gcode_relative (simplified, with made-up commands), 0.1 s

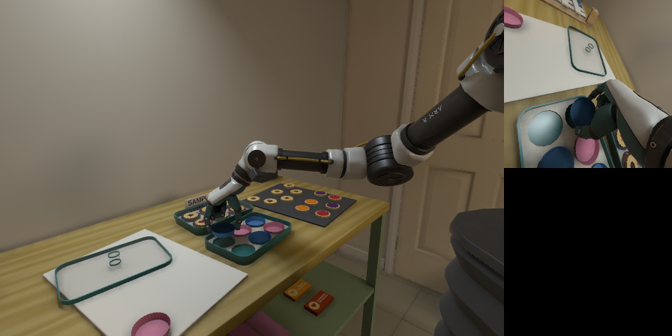R 476 -504 59, 0 0 -100, 99 11 0, 41, tips 15 8 125, 15 83 126, 6 43 68, -10 42 61, -22 40 55. Base. Camera 384 191 411, 1 -97 -26, -100 0 -3

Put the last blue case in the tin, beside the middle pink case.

G91 G1 X0.4 Y-0.1 Z-1.1 A-0.1 B-0.1 C0.1 S26.1
